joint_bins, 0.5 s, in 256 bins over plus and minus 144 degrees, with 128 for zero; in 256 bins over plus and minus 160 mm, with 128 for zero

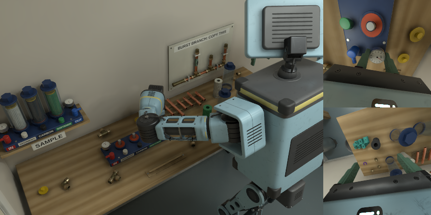R joints 108 65 -87 112 -82 98 -131, 402 -331 270, 0 1 -100, 0 100 1, 110. L joints 80 48 -85 89 77 -81 -57, 490 303 59, 0 1 -100, 99 -15 0, 40. Torso joints 510. Base. Camera -504 876 1190, 64 -39 -67, -54 -84 -2

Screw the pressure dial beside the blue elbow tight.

128 128 128 128 128 128 128 255 130 128 125 128 129 129 77 80 128 128 128 128
